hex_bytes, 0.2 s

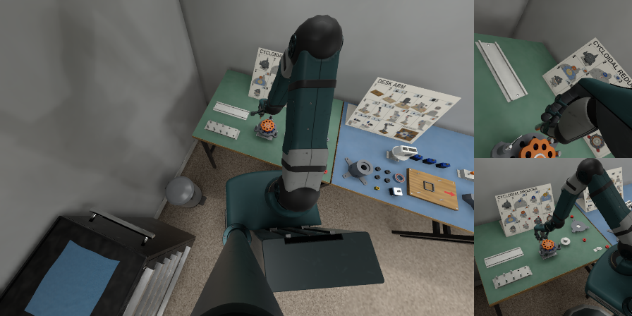R 141 763 572, 0 100 0, -1 0 100, 1, tips 15 37 124, 24 52 125, 7 54 125. Base. Camera 926, 0 93 36, 100 0 0

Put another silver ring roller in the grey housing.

75F8078697FD80885CFE9800800800800800800800800800800800800
